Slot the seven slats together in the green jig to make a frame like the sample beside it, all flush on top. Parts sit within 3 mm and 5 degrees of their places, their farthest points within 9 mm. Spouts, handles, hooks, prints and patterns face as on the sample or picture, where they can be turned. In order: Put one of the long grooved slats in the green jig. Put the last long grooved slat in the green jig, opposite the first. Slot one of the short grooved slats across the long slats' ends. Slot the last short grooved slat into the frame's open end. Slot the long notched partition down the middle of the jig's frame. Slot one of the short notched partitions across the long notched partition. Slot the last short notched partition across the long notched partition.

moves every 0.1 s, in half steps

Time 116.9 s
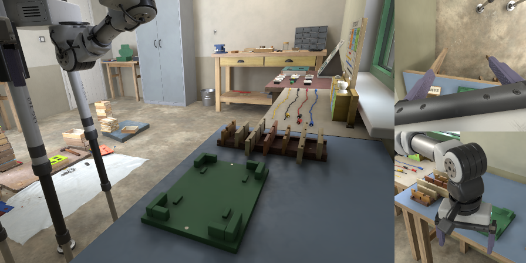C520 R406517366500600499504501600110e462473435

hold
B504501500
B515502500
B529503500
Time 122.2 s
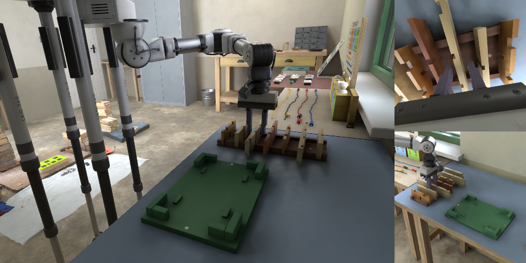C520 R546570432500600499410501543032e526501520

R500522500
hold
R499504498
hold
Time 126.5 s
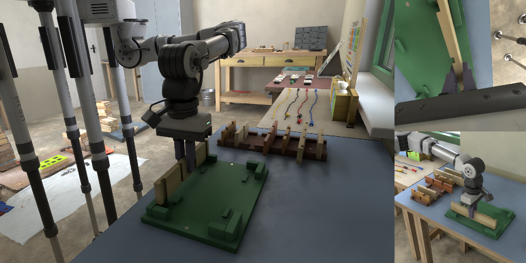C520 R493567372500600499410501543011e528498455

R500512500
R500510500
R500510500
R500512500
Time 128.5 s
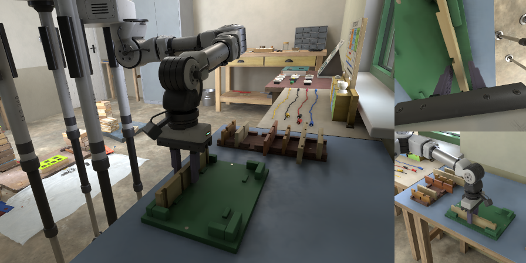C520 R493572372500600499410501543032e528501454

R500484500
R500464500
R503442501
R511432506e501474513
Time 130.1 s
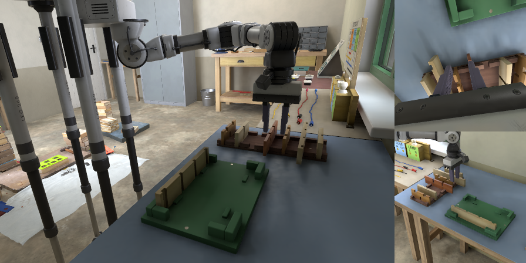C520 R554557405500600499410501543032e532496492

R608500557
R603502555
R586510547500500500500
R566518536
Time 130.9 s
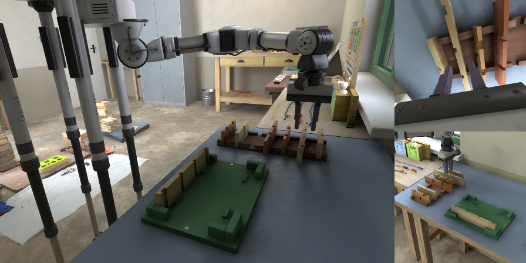C520 R577561418500600500410500543032e532500496

hold
hold
R497512499
R497528499
R498542501
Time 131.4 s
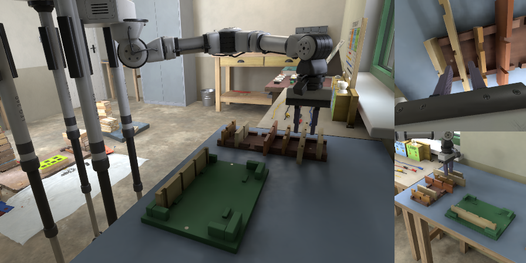C520 R577565417500600500410500543032e532501496

R498546501
R497538499
R500526500
R500512500
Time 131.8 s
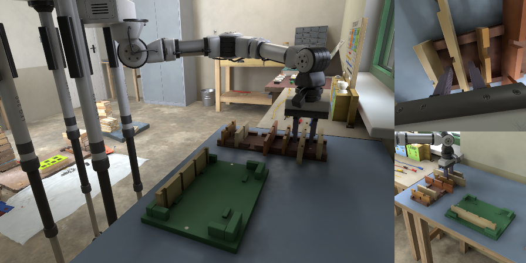C520 R577572418500600500410500543032e533505496

hold
hold
R500500500500500500468
hold
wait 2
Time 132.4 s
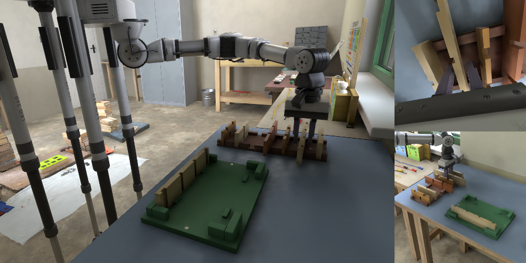C520 R577573418500600500410500543020e533505496

hold
hold
hold
hold
R500482500
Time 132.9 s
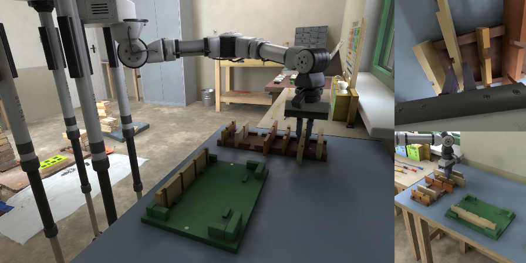C520 R577572418500600500410500543011e533505496

R500462500
R502434499
R499418498500496500500
R492424491500484500500
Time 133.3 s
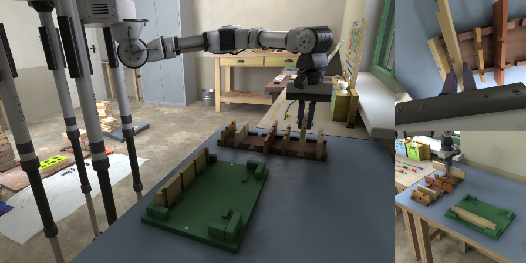C520 R577558417501600499409501541011e532499496

R480444480500468500500
R470470465500448500500e501490482
R460490454500432500500e502496475
R453500448502422499500
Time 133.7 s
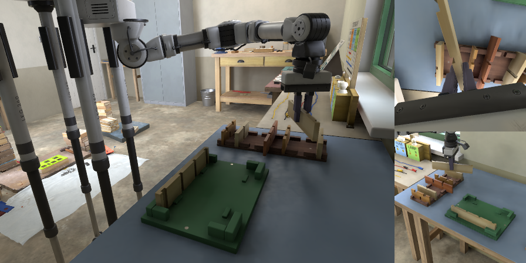C520 R569553409501600500400501501011e532495492

R453500447502420499500
R453500447500420500500
R453500447500420500500
R451500447500418500500
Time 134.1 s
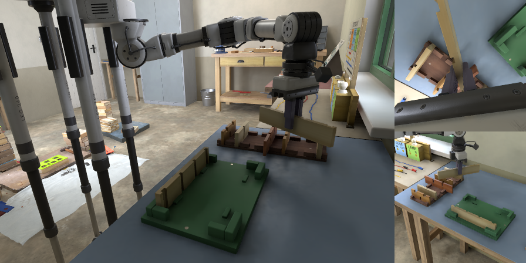C520 R559553398500600500416501445011e532493484

R451500447500418500500
R453500448500418500500
R453498448500420500500
R453498447500420500500
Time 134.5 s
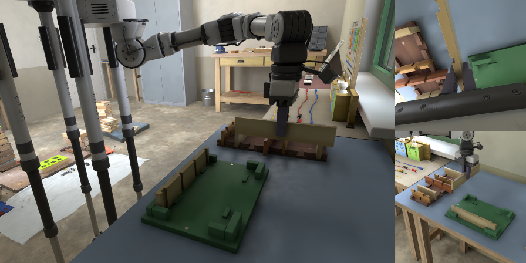C520 R549553387500600500462500408011e531491476

R453500447500418500500
R453500447500418500500
R453500448500418500500
R453498447500420500500
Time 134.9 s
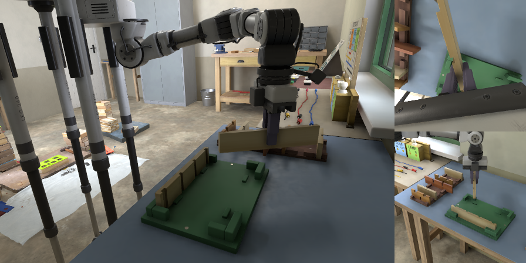C520 R539553375499600500521500402011e529488466

R453500447500420500500
R453500447499418498500
R453500448499418498500
R454500450500424500500
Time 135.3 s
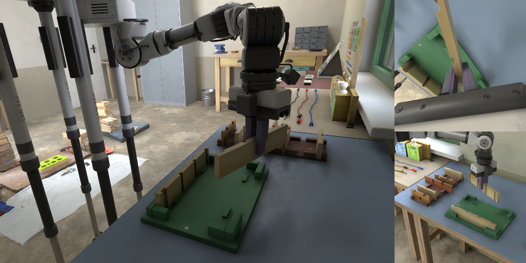C520 R529553364500600499572500430011e526486455

R459506457500432500500
R471516469500450500500
R483530481500470500500
R492540491
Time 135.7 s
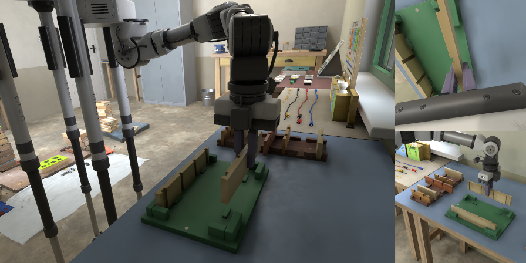C520 R523557358500600499590500456011e523487448

R497544499500496500500
R501536502
R500522500
R500510500
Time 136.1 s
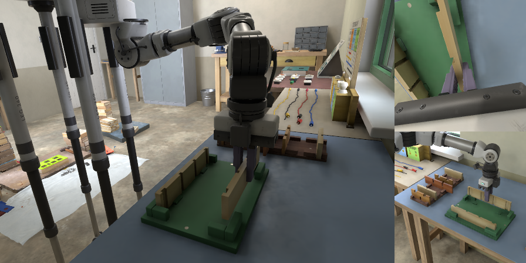C520 R523564358500600499590500457011e523490447

R500502500
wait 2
R498502501
R499506503
R497510503501500502500
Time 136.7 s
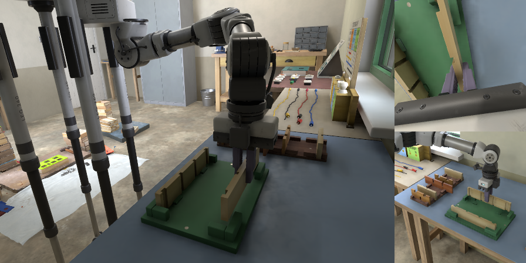C520 R523565358500600499590500457011e523491447

R499510503
R500510500
R500512500
R500512500
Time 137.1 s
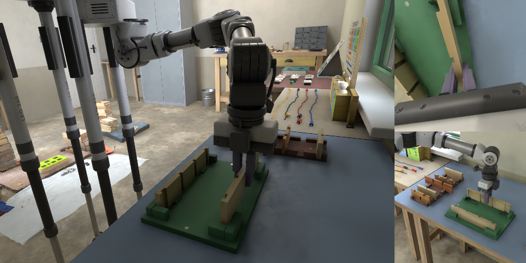C520 R523567358499600500590501457011e523492447

R500512500
R500510500
R500510500
R500510500
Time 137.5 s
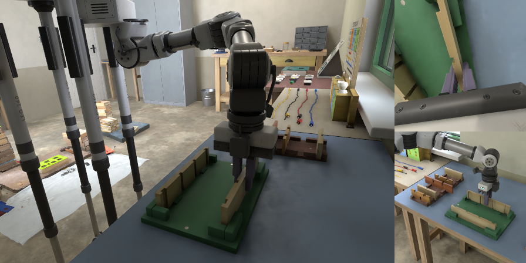C520 R523570358499600500590501457011e524493446

R499510498
R499510498
R500508500
hold
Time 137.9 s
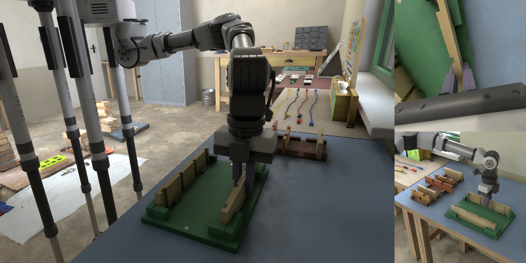C520 R523572358499600500590501457011e524494446

R502504499
hold
hold
R500504500500500500521
R500502500
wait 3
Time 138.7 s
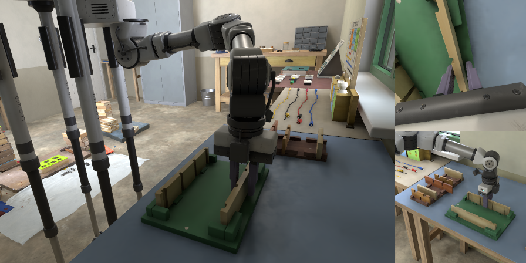C520 R523572358499600500590501457031e524494446

hold
hold
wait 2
R500482500
R500462500
